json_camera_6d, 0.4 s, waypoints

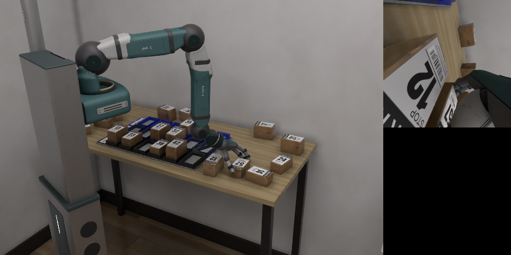R 196 155 1650, 51 86 -1, 60 -34 73, 96, tips 13 -8 123, 21 104 125, 4 102 126. Base. Camera 851, -3 -91 -40
{"arm": {"position": [0.196, 0.155, 1.650], "rotation": [-0.620, 0.379, 0.687, 0.596, -0.341, 0.727], "gripper": 0.096, "thumb": [0.013, -0.008, 0.123], "index": [0.021, 0.104, 0.125], "middle": [0.004, 0.102, 0.126]}, "base": [0.000, 0.000, 0.000]}

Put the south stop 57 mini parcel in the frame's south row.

{"arm": {"position": [0.199, 0.159, 1.651], "rotation": [-0.554, 0.016, 0.832, 0.799, -0.270, 0.537], "gripper": 0.082, "thumb": [0.017, 0.002, 0.125], "index": [0.021, 0.092, 0.128], "middle": [0.004, 0.099, 0.126]}, "base": [0.000, 0.000, 0.000]}
